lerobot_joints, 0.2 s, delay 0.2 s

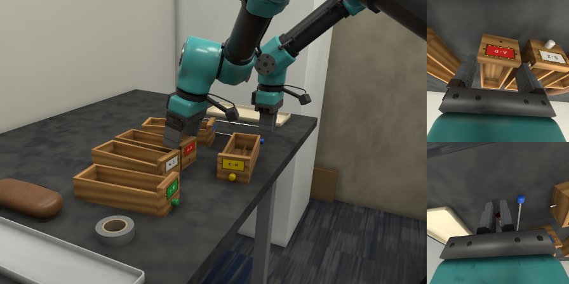R joints -5 56 81 -27 47 7, 738 -212 818, 0 0 -100, -30 95 0, 12. L joints -15 60 81 -43 41 63, 779 78 848, 22 7 -97, -28 96 0, 78. Camera 164 651 1163, 62 -69 -36, -74 -68 3
{"right_j1.pos": -4.7, "right_j2.pos": 56.5, "right_j3.pos": 81.4, "right_j4.pos": -27.4, "right_j5.pos": 47.3, "right_j6.pos": 6.7, "right_grip.pos": 13, "left_j1.pos": -15.4, "left_j2.pos": 59.8, "left_j3.pos": 80.6, "left_j4.pos": -42.6, "left_j5.pos": 40.9, "left_j6.pos": 62.7, "left_grip.pos": 83}

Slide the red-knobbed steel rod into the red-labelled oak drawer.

{"right_j1.pos": -6.3, "right_j2.pos": 50.8, "right_j3.pos": 84.0, "right_j4.pos": -12.5, "right_j5.pos": 50.2, "right_j6.pos": -2.4, "right_grip.pos": 1, "left_j1.pos": -14.4, "left_j2.pos": 62.2, "left_j3.pos": 80.9, "left_j4.pos": -45.2, "left_j5.pos": 38.5, "left_j6.pos": 65.0, "left_grip.pos": 83}
